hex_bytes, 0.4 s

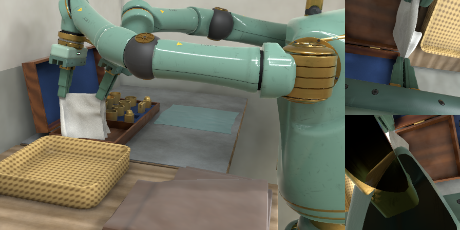R -165 260 993, -41 91 -1, 25 12 96, 9. L -269 264 1011, -16 98 -8, -23 -12 -97, 2. Base. Camera 411, 2 29 96, 100 -5 0

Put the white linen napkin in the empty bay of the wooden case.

7BB8418AC800800800F308207BF8B6800800800FFF800800800
